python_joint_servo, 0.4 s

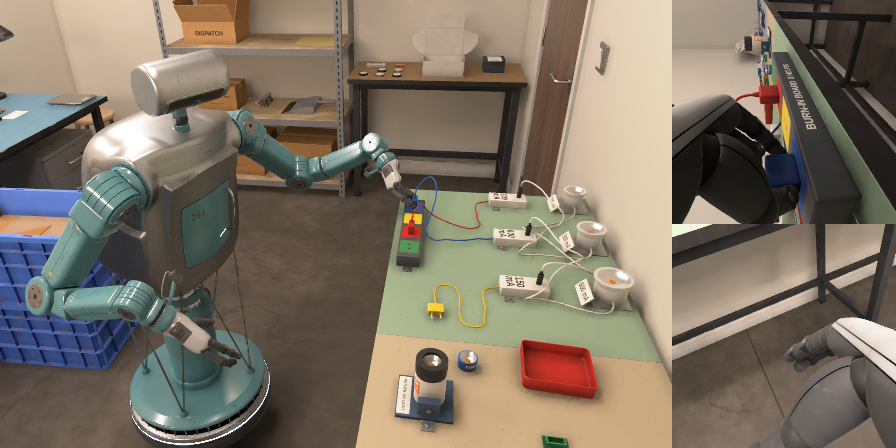R joints -23 19 21 144 47 -66 50, 356 -242 747, 15 72 -68, 87 -43 -26, 96, tips 15 -12 123, 21 106 124, 4 106 125. L joints 28 39 16 96 80 -69 -94, 599 404 843, 73 6 -68, -25 95 -19, 11, tips 8 -35 120, 14 -78 124, 6 -45 62. Torso joints 174. Base. Camera 1024 -959 1591, -39 77 -50, 90 43 -3
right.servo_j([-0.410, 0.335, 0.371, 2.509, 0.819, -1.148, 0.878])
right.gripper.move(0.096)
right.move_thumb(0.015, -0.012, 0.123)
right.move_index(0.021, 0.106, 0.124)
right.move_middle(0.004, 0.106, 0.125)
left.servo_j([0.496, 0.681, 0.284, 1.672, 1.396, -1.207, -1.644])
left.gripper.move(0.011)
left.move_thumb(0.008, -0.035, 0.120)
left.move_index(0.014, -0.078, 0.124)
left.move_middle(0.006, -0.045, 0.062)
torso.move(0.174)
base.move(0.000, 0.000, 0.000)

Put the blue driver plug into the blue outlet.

right.servo_j([-0.407, 0.337, 0.371, 2.509, 0.820, -1.151, 0.881])
left.servo_j([0.548, 0.730, 0.189, 1.717, 1.285, -1.241, -1.567])
left.gripper.move(0.000)
left.move_thumb(0.021, -0.074, 0.097)
left.move_index(0.025, -0.018, 0.093)
